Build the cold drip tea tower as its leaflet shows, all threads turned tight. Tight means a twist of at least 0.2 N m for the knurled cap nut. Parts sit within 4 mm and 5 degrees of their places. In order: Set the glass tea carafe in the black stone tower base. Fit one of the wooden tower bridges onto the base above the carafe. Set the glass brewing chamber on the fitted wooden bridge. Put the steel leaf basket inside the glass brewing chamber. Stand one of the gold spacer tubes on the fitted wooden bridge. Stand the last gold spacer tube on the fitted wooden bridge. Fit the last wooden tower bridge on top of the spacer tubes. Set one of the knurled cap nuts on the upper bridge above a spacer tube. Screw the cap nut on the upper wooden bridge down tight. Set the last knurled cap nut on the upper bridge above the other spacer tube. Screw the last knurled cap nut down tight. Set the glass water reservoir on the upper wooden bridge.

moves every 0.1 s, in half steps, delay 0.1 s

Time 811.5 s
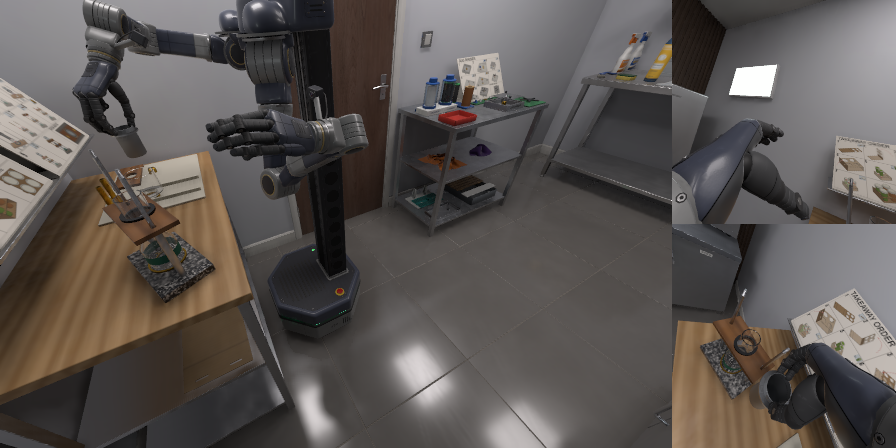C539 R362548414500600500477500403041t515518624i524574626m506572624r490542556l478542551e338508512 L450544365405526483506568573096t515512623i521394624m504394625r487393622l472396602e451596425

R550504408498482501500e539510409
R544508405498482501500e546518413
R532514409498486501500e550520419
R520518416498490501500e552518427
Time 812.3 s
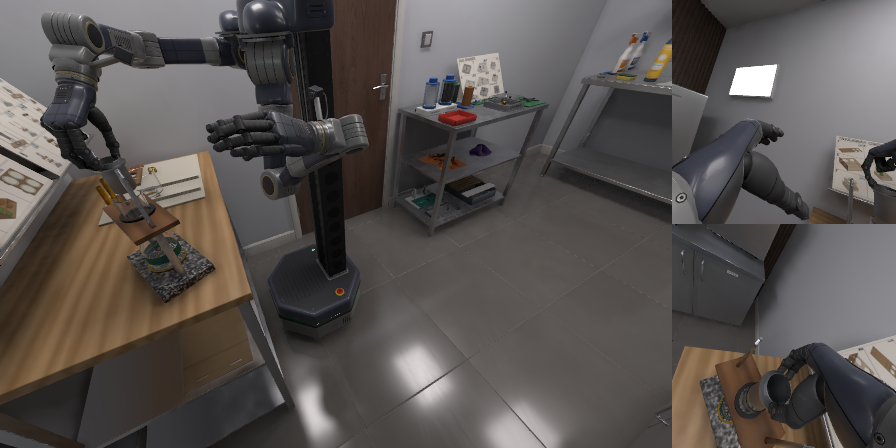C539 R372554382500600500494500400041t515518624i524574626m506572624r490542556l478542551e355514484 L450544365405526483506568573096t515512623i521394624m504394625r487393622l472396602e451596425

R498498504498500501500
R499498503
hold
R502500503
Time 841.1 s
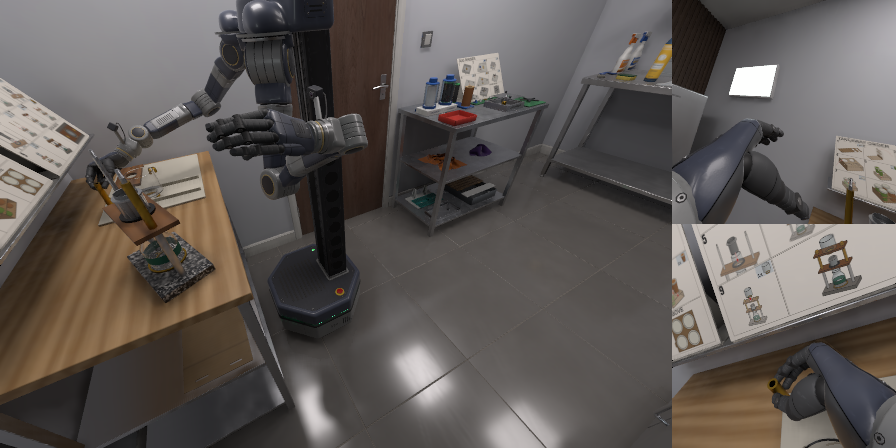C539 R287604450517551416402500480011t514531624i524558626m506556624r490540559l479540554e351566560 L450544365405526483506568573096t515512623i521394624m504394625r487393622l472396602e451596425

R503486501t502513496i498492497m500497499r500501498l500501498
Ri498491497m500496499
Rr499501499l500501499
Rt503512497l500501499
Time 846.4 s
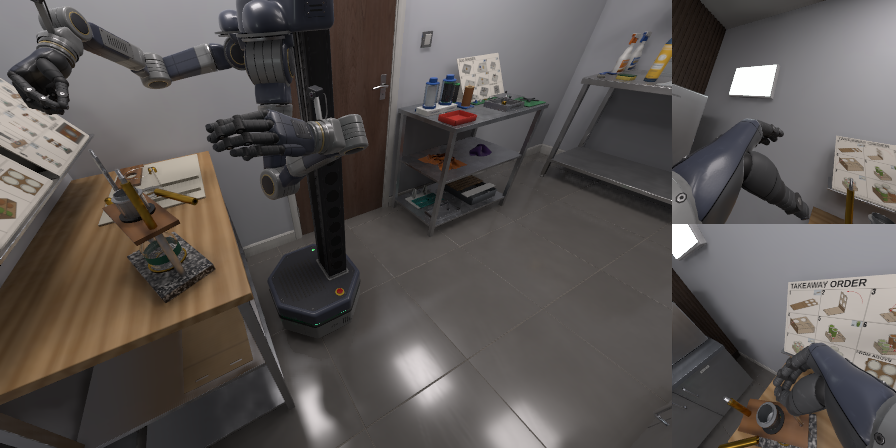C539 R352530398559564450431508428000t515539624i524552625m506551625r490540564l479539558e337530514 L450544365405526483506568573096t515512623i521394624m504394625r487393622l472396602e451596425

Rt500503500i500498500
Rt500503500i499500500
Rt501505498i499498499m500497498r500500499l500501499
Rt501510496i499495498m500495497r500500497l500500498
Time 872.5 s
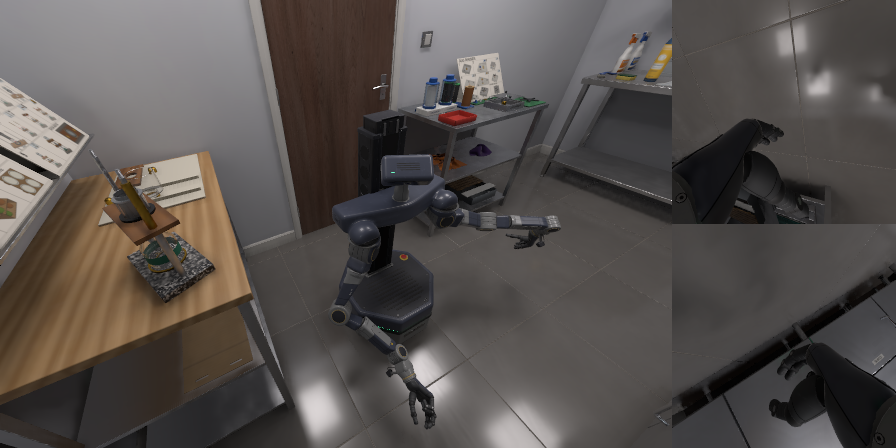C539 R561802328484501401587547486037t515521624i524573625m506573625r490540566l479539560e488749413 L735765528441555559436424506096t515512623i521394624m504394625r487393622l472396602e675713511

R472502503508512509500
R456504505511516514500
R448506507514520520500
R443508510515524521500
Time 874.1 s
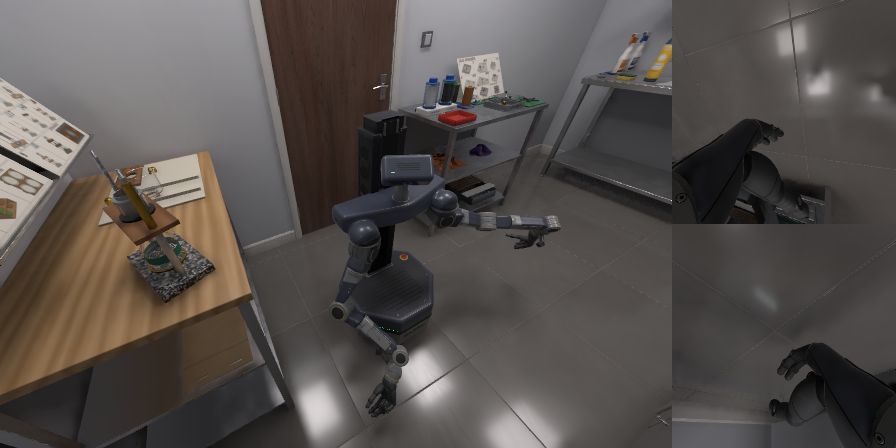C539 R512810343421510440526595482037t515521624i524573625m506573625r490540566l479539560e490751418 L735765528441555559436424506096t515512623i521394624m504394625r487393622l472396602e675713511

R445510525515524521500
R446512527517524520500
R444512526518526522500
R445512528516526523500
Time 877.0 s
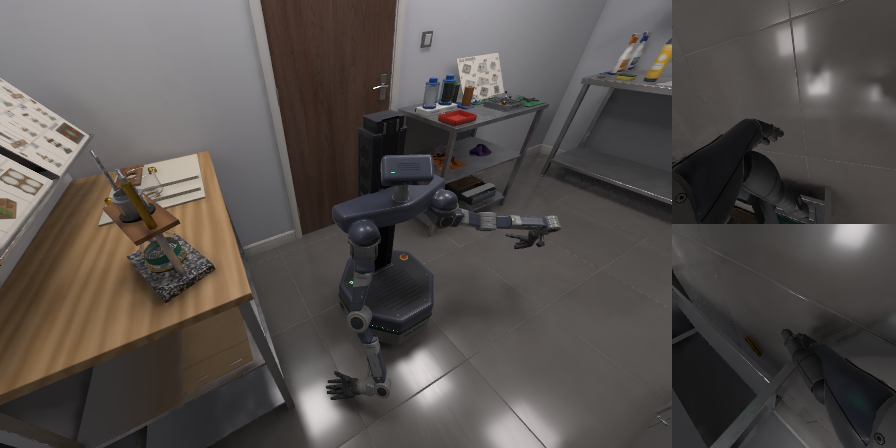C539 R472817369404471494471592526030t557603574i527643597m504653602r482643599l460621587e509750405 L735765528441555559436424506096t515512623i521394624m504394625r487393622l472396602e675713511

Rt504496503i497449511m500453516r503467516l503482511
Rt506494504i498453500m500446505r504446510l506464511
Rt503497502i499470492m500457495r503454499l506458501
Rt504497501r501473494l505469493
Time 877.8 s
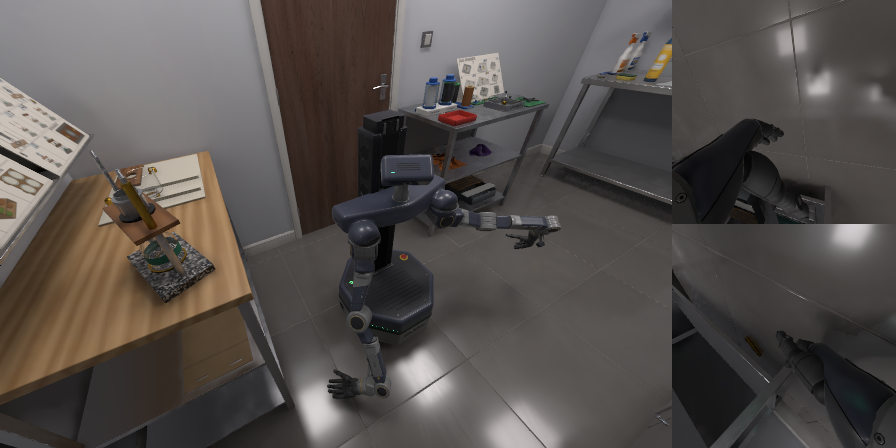C539 R472817369404471494471592526000t565596580i523581605m505584611r487580607l468569591e508750405 L735765528441555559436424506096t515512623i521394624m504394625r487393622l472396602e675713511

R511500487484500496500t501499500 L499514454482502497500
R518500480475502494500 L499518431472504496500
R524502477468502493500t500499500 L497520416465502495500
R527502475464502491500t499500500 L497516411462502495500
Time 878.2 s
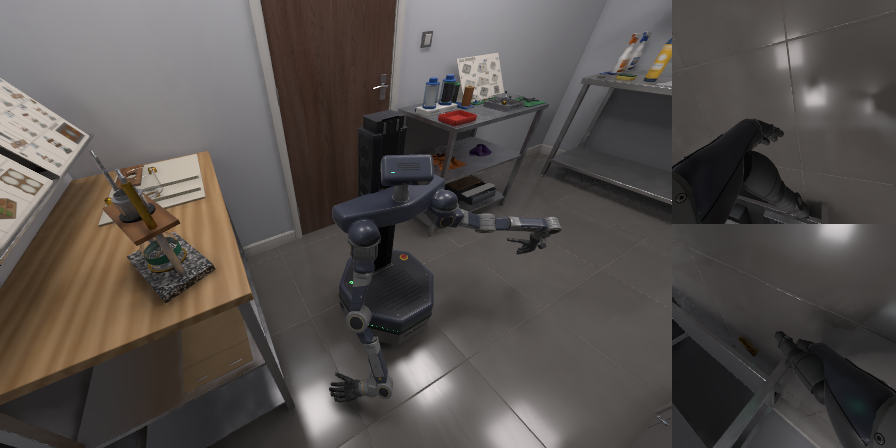C539 R475817366403474499474596512000t565595580i523581605m505584611r487579606l468569591e508749404 L735769516443565551434427520096t515512623i521394624m504394625r487393622l472396602e673718510

R529502474465502488500 L496510414464502494500
R527500475465504488500 L494502415464500494500
R527500475464504491500 L492498416462500495500
R529500474466504490500 L491492422462500495500
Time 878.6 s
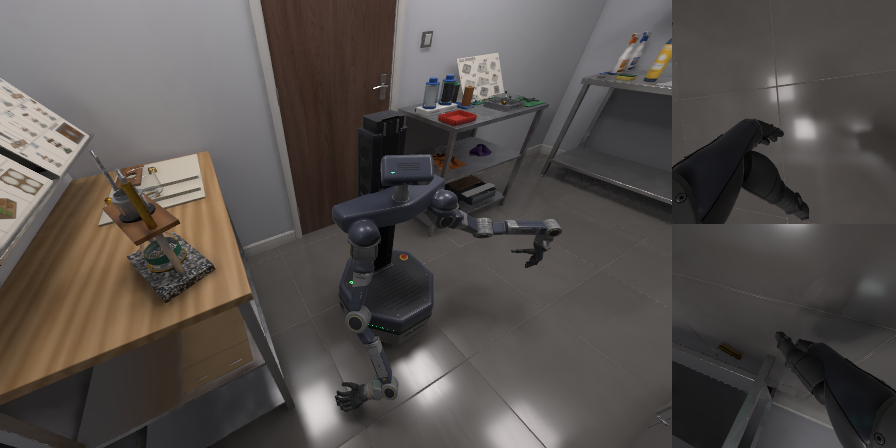C539 R482818360402482508481597486000t565595580i523581605m505584611r487579606l468569591e507749404 L734772496446579531432438540096t515512623i521394624m504394625r487393622l472396602e670724508

R529500474465504488500 L491486426462498495500
R528500477465506488500 L489480430462498495500
R529500478467508487500e498494492 L489476434462498495500e485520497
R529498478467506487500 L489472442462498495500
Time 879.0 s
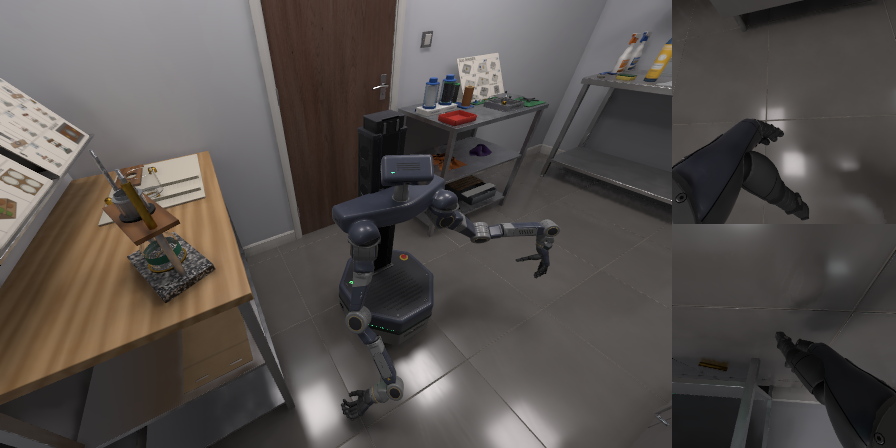C539 R488818355401493515488591461000t565595580i523581605m505584611r487579606l468569591e507748403 L732769478449586506430455555096t515512623i521394624m504394625r487393622l472396602e667729507

R527498479467508487500 L489466446464496494500
R528500481468508484500 L488462452464496494500
R530500480468508484500 L487458459462496495500
R528500484469510486500 L487456466462494495500
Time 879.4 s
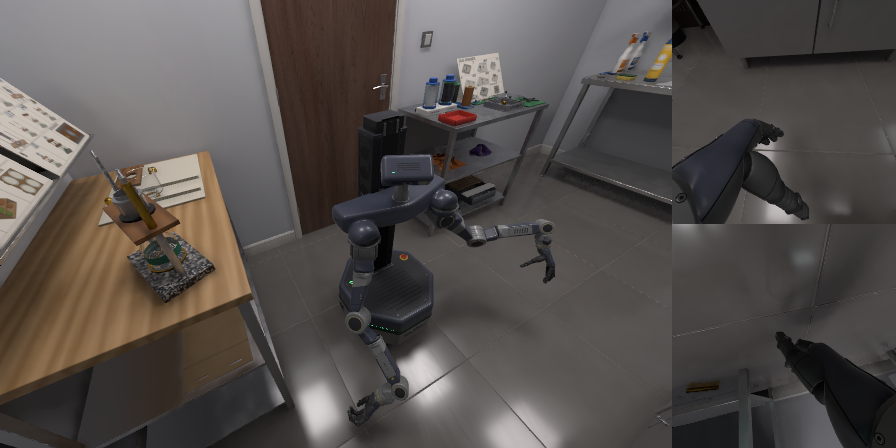C539 R494819350403509521494579439000t565595580i523581605m505584611r487579606l468569591e507748403 L729762465453586480427475563096t515512623i521394624m504394625r487393622l472396602e663735506

R528500484469510486500 L485454471464494494500
R527500486468512484500 L485450479465494493500
R525500488469512483500 L485448486465492493500
R525502488469512483500 L481446495463492492500
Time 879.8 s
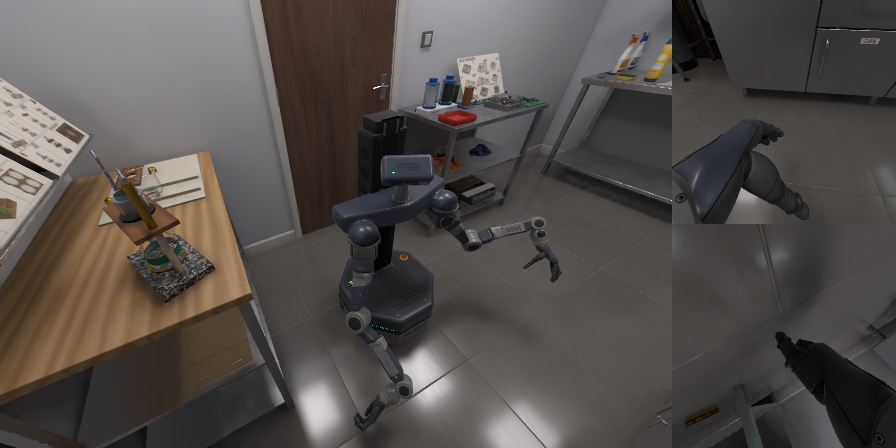C539 R501819347406525525496562422000t565595580i523581605m505584611r487579606l468569591e507748403 L726751459459580455423497564096t515512623i521394624m504394625r487393622l472396602e657740504

R524502490470514485500 L479446503464492491500
R523502491470514485500 L479444512466490490500
R521504492472514484500 L476444519465490488500
R520504495472516484500 L471446526465490488500
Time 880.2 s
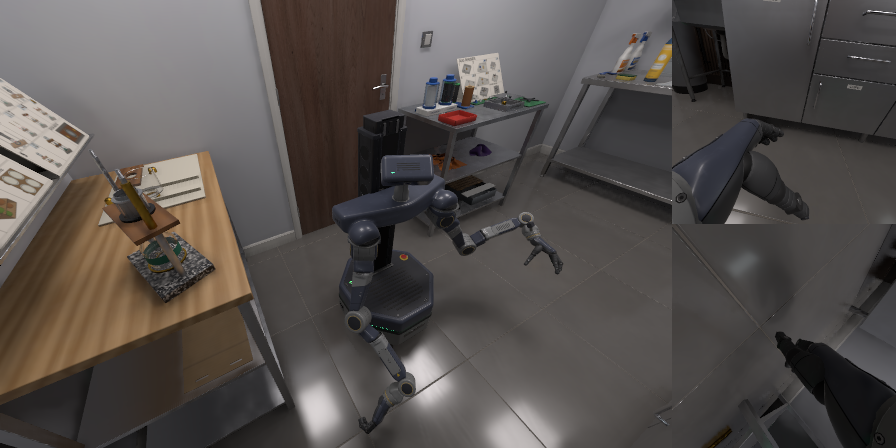C539 R506821344413542527493543410000t565595580i523581605m505584611r487579606l468569591e507749405 L722738459469567432419519556096t515512623i521394624m504394625r487393622l472396602e650746503

R519504496472518484500 L466446534468488489500e457526502
R515508498472518484500 L460446542469486486500
R514508501472518484500 L454446548468486484500
R513510502472520484500 L446448555470484485500
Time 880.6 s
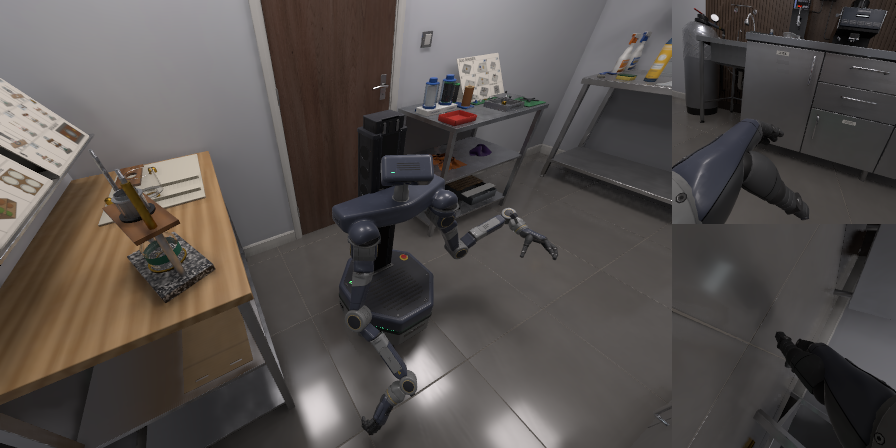C539 R511823344423557527484524404000t565595580i523581605m505584611r487579606l468569591e507750407 L715726467483550415417540540096t515512623i521394624m504394625r487393622l472396602e639752503

R509510504473522486500e499502505 L440450559474482483500
R507512508475522485500 L430452562477482481500
R504512507475522485500 L423456562480482482500
R502514511476522486500 L418460553484482481500
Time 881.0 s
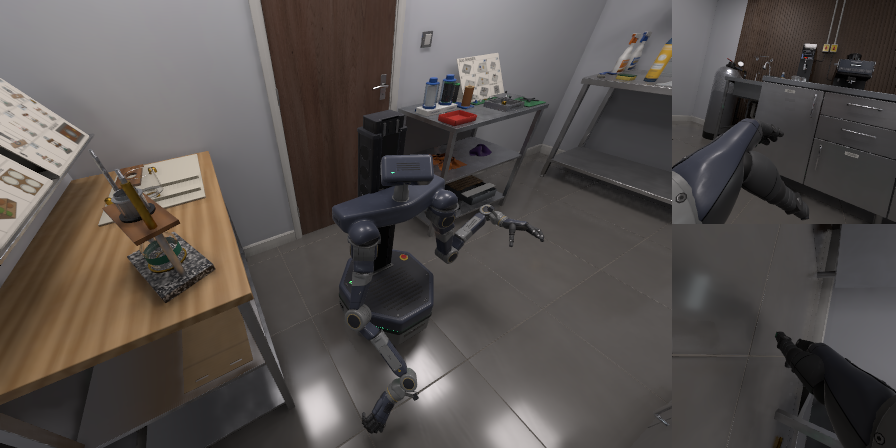C539 R513826345435571526470507405000t565595580i523581605m505584611r487579606l468569591e507752409 L702714480502534406420557519096t515512623i521394624m504394625r487393622l472396602e627758500

R500516512475524489500 L420464545490482483500
R496518514475524489500 L431472533495486487500
R495518515475524489500 L449480521497490490500
R491518519477526488500 L473490509
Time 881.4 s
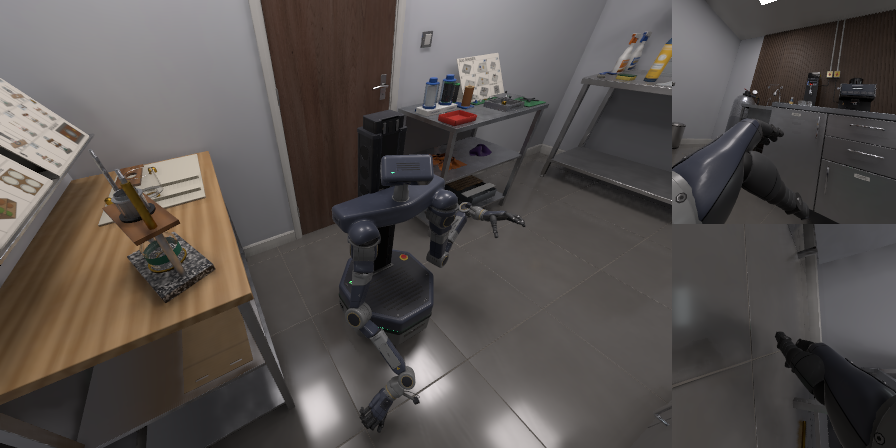C539 R513830347446581522453492412000t565595580i523581605m505584611r487579606l468569591e508753412 L687707489518526405425567504096t515512623i521394624m504394625r487393622l472396602e617760496

R489518520476526491500
R484520521474526492500 L499500503
R484520524477526493500
R482520525477528493500
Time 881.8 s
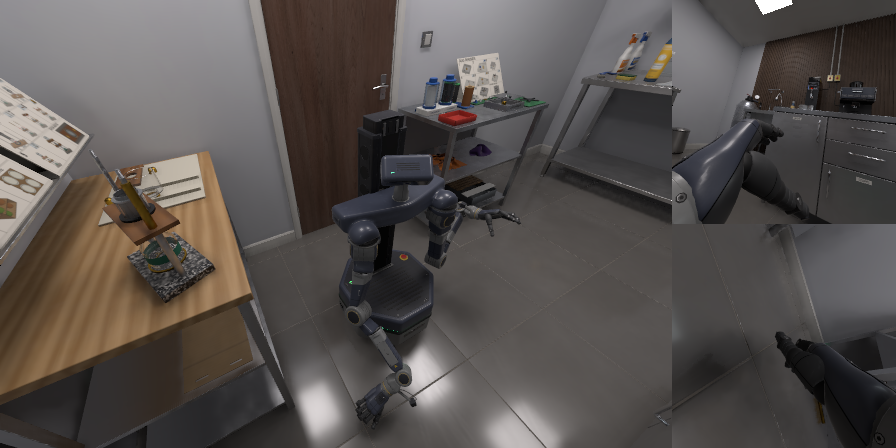C539 R511835352455588515435480426000t565595580i523581605m505584611r487579606l468569591e508755417 L685706490519526405426567503096t515512623i521394624m504394625r487393622l472396602e616760496

R480520528476528495500
R476520530475526496500
R476518530475526496500
R474518531476528498500
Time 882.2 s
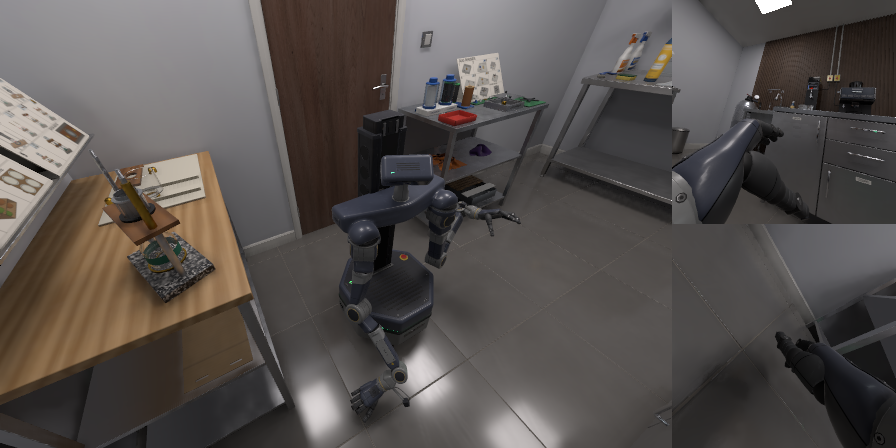C539 R507840358461592507421471446000t565595580i523581605m505584611r487579606l468569591e509757421 L685706490519526405426567503096t515512623i521394624m504394625r487393622l472396602e617760496

R474518534474526499500
R474516534474524499500
R473514532477524500500
R479510527479520501500
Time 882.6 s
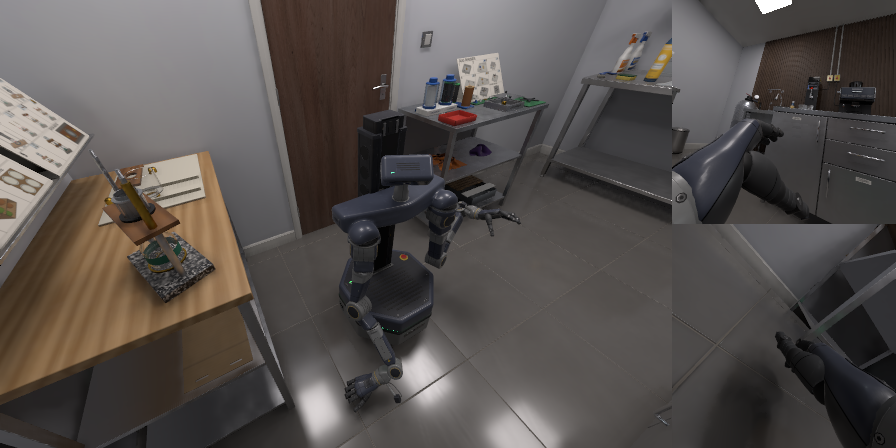C539 R501843365462592497412463469000t565595580i523581605m505584611r487579606l468569591e509758425 L685706490519526405426567503096t515512623i521394624m504394625r487393622l472396602e617760496

R485506518485514502500
R492502510493506500500
R498500504
R501500502500500500500
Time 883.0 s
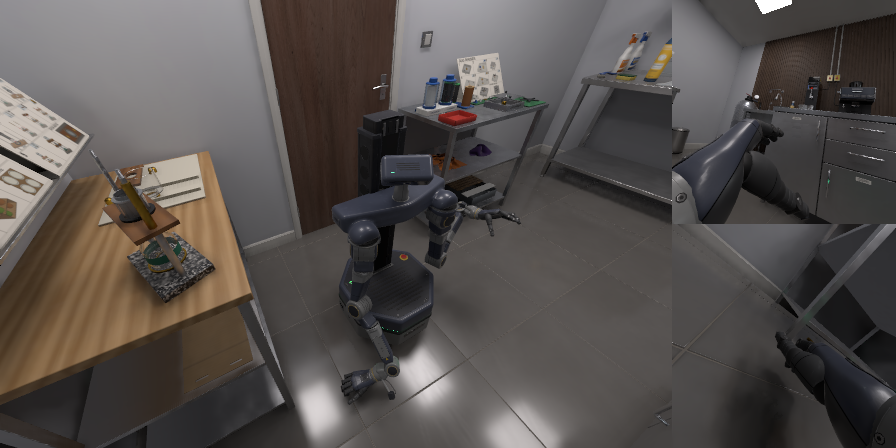C539 R498845368461592491410460480000t565595580i523581605m505584611r487579606l468569591e509758426 L685706490519526405426567503096t515512623i521394624m504394625r487393622l472396602e617760496

hold
hold
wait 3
L501500502
hold
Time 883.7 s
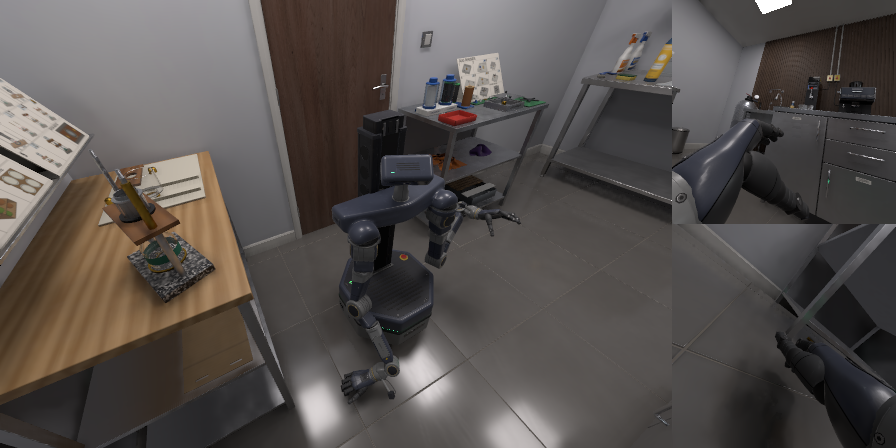C539 R498845368461592491411460480000t565595580i523581605m505584611r487579606l468569591e509758426 L685706490519526405426567503096t515512623i521394624m504394625r487393622l472396602e617760496

hold
L498498501
hold
B498498501
B492494504
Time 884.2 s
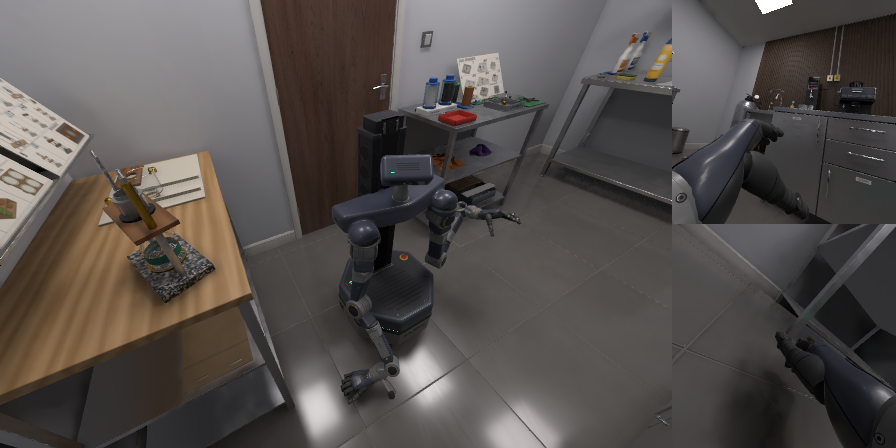C539 R498845368461592491411460480000t565595580i523581605m505584611r487579606l468569591e509758426 L685706490519526405426567503096t515512623i521394624m504394625r487393622l472396602e616760496

B483488508
B473481512
B465476515
B459471518
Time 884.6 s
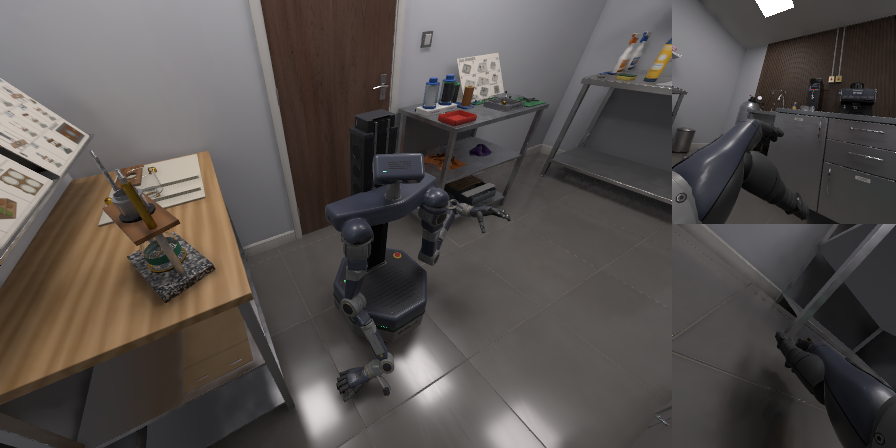C539 R490845372461592490411460477000t565595580i523581605m505584611r487579606l468569591e499758430 L672706501523526406426567501096t515512623i521394624m504394625r487393622l472396602e604760505

B454467521
B451464523
B448462524
B447462524
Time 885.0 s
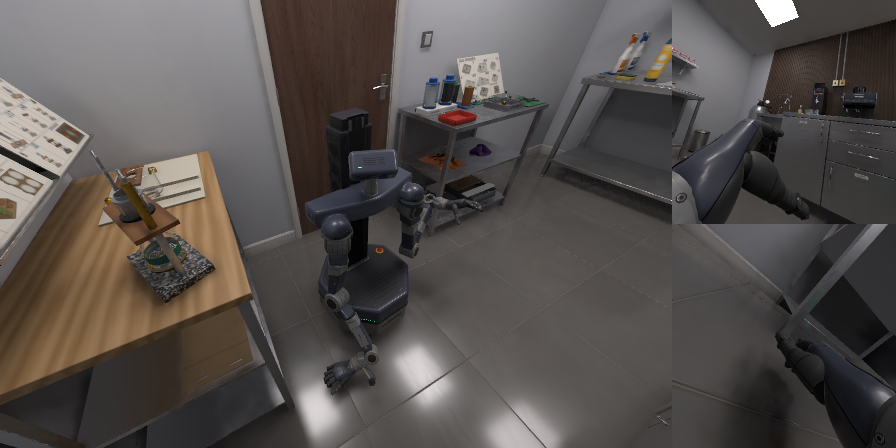C539 R474845379462592487413460471000t565595580i523581605m505584611r487579606l468569591e479758438 L647706520529526408426567495096t515512623i521394624m504394625r487393622l472396602e578760519

B448463524
B451464523
B455467521
B461471518
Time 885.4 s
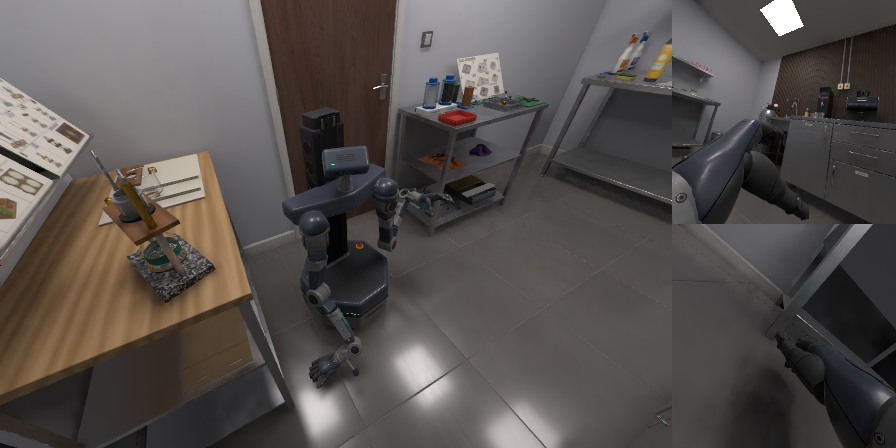C539 R457845385463592485415460465000t565595580i523581605m505584611r487579606l468569591e458758444 L619706538536526410427567490096t515512623i521394624m504394625r487393622l472396602e551760532

B468477515
B475483511
B483489507
B493494503
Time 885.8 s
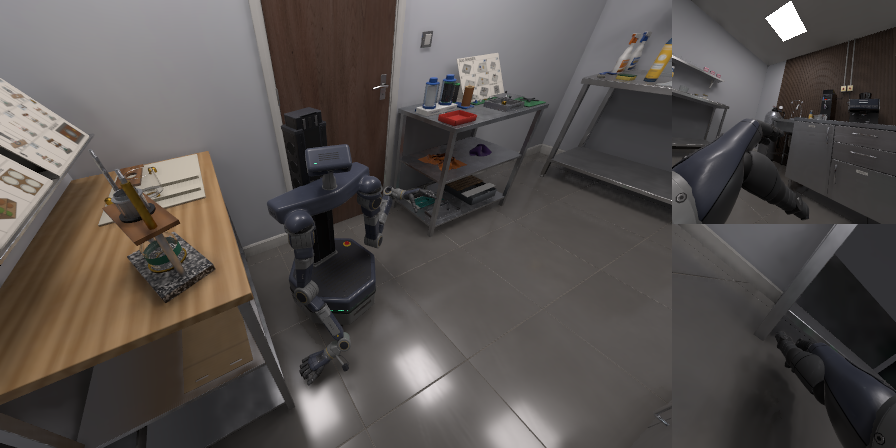C539 R448845388464592483417460462000t565595580i523581605m505584611r487579606l468569591e447758447 L604706547539526411427568488096t515512623i521394624m504394625r487393622l472396602e537760539

hold
hold
hold
hold
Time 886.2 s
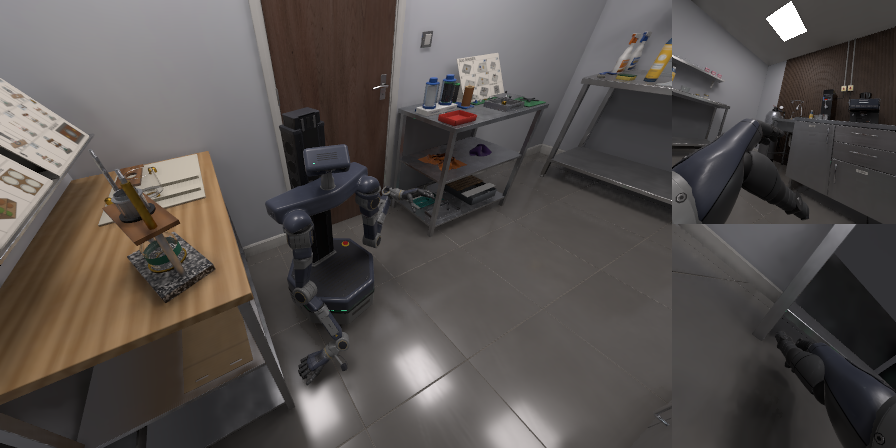C539 R448845388464592483417460462000t565595580i523581605m505584611r487579606l468569591e446758447 L604706547539526411427567488096t515512623i521394624m504394625r487393622l472396602e536760538

hold
R500506500e500508500 L498506501e500508500
R500518500e500520500 L498518501e500520500
R500526500e500528500 L500526500e500528500
R500522500e500524500 L500522500e500524500
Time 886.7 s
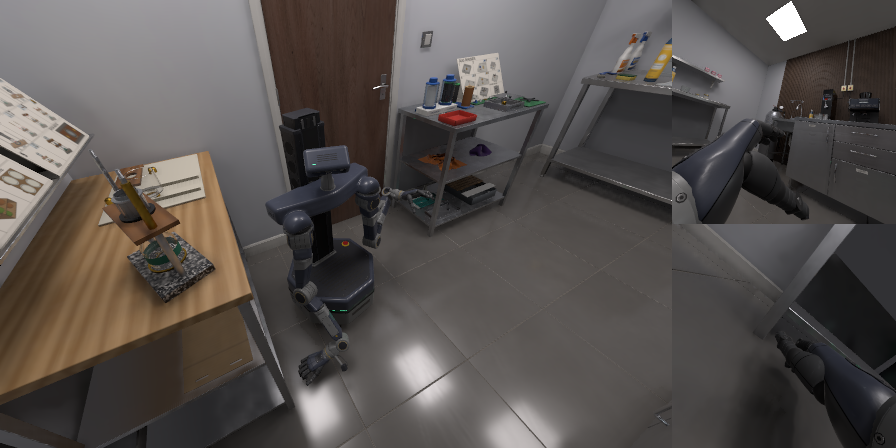C539 R448848388464592483417460462000t565595580i523581605m505584611r487579606l468569591e446762447 L604709547539526411427567488096t515512623i521394624m504394625r487393622l472396602e536763538

R500510500e500512500
hold
hold
hold
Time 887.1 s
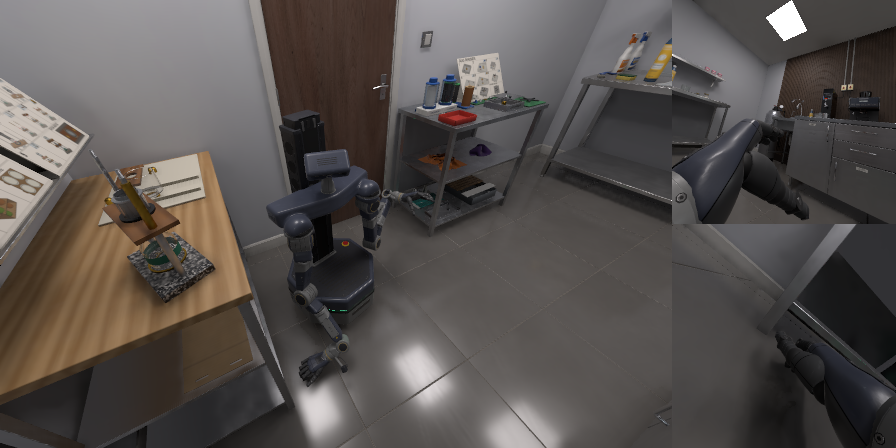C539 R448850388464592483417460462000t565595580i523581605m505584611r487579606l468569591e446763447 L604711547539526411427567488096t515512623i521394624m504394625r487393622l472396602e536765539

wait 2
Re495496487
Re491494480
Re492494479
Re492494479
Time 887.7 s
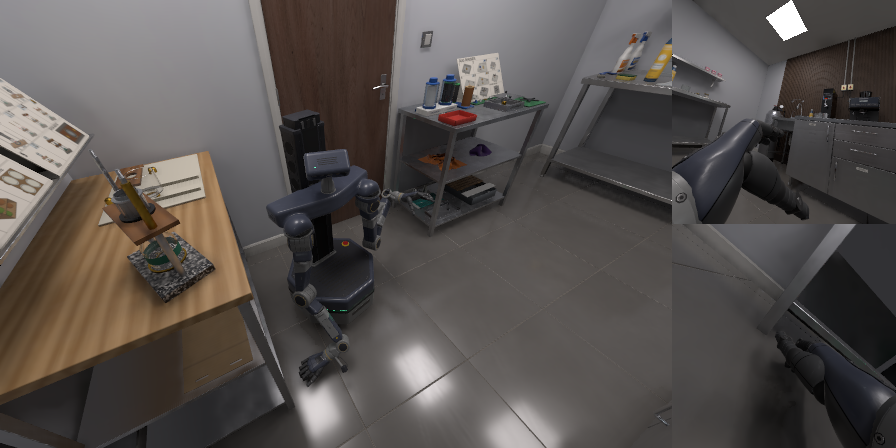C539 R448850388464592483417460462000t565595580i523581605m505584611r487579606l468569591e445762444 L604711547539526411427567488096t515512623i521394624m504394625r487393622l472396602e536765538

Re493492476
Re494492478
hold
hold
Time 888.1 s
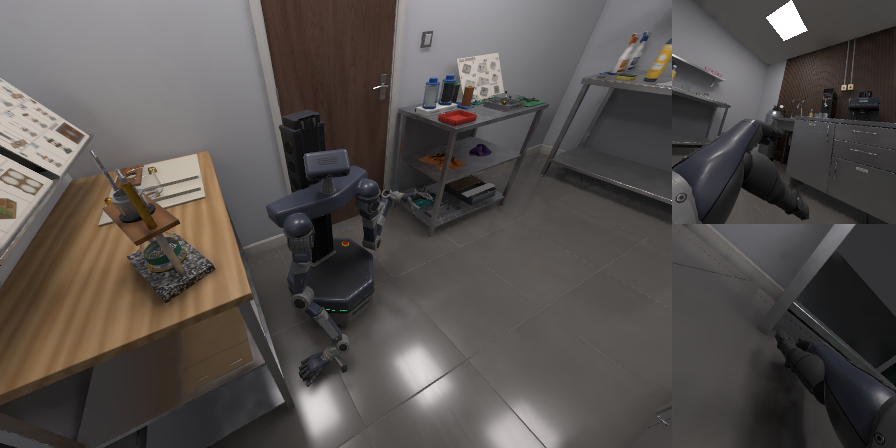C539 R448850388464592483417460462000t565595580i523581605m505584611r487579606l468569591e443761440 L604711547539526411427567488096t515512623i521394624m504394625r487393622l472396602e536765538

hold
Ri500502501
Rt498502498i500515507m500507504r500503502
Rt495505497i501538506m500530509r499518508l499507504
Rt494506497i503552494m500553501r498542506l496525508
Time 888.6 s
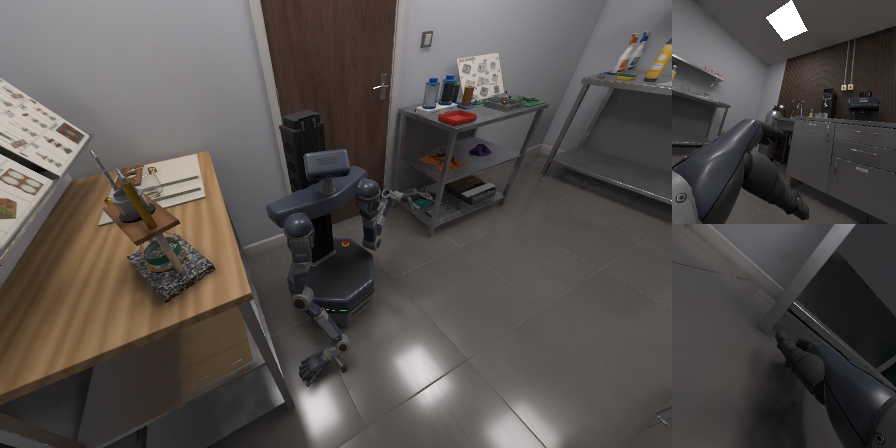C539 R448850388464592483417460462000t563597579i523591611m504589614r487581607l468569591e443761440 L604711547539526411427567488096t515512623i521394624m504394625r487393622l472396602e536765539

Rt493506497i503540488m500554488r497550497l494539503
Ri502523486m500535483r497539489l494539492
Rm500515488r498521488l496525489
Ri500504496r499509491l498511492
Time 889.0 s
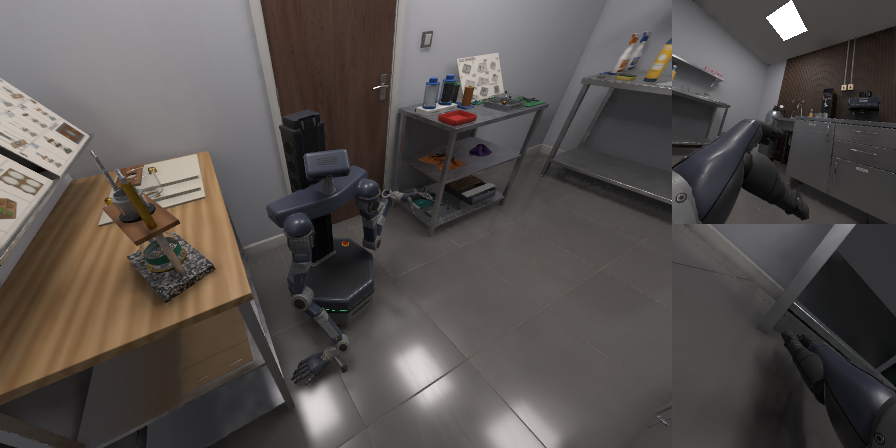C539 R448850388464592483417460462028t556603575i527641599m504650605r483637605l462614593e443761440 L604711547539526411427567488096t515512623i521394624m504394625r487393622l472396602e536765539

Rm500502498r500506494l499505495
R493502500t500500499l500503496
R479506501498500501500
R466508501498500504500r500501499l500501499
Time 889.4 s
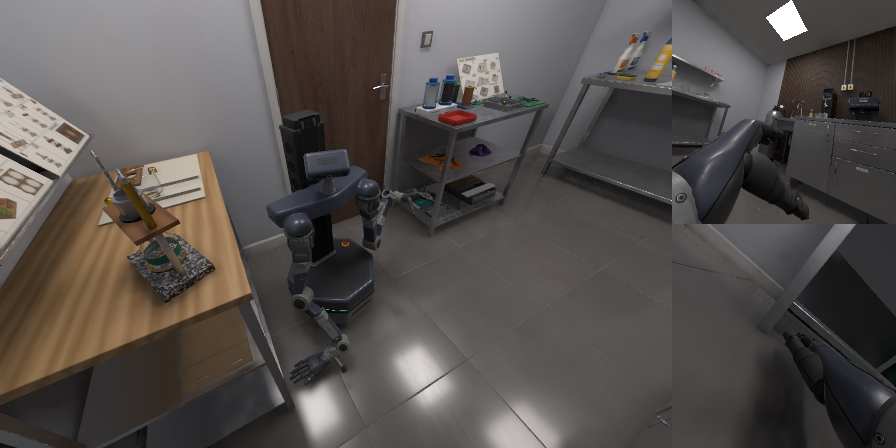C539 R446850388463592483417460462030t555604575i527644597m504653602r483645598l460622586e443761440 L604711547539526411427567488096t515512623i521394624m504394625r487393622l472396602e536765538

R461508500498500504500r500501498
R459508501498500504500
R457508502499500505500
R455508503497500506500r500501498
